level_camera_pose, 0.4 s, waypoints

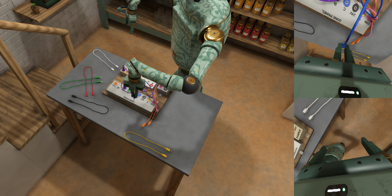R -130 997 1348, -20 98 -6, -32 -1 95, 110. L -69 1009 742, -4 99 -13, 95 0 -32, 11. Base. Camera 1195, 0 81 58, 100 0 0
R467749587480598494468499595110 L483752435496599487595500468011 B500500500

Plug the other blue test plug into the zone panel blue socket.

L486756455518593533589499454000
